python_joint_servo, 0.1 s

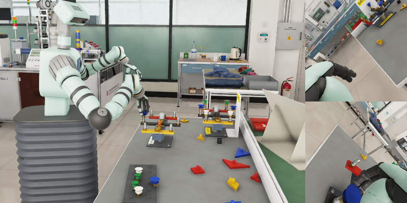R joints 35 46 -30 127 79 -91 33, 418 -118 950, 10 -2 -100, 58 81 4, 20, tips 12 21 104, 20 54 105, 5 52 104. L joints 5 63 24 122 102 -105 45, 399 412 1037, 0 0 -100, -98 17 0, 81, tips 13 10 103, 18 -89 104, 3 -90 105. Torso joints 274. Base. Camera 252 -1683 1382, 13 96 -23, 99 -13 1
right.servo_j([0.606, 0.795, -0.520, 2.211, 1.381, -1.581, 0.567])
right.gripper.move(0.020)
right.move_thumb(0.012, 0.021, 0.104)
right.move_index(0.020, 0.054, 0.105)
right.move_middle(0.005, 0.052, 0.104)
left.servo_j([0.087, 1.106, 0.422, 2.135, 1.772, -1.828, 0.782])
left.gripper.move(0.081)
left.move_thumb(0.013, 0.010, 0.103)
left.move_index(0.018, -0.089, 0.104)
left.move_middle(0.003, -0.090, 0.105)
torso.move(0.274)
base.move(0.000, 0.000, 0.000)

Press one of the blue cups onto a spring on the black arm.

right.servo_j([0.612, 0.797, -0.523, 2.209, 1.389, -1.585, 0.573])
right.gripper.move(0.021)
right.move_thumb(0.012, 0.020, 0.104)
right.move_middle(0.005, 0.054, 0.105)
left.servo_j([0.087, 1.109, 0.424, 2.136, 1.775, -1.829, 0.783])
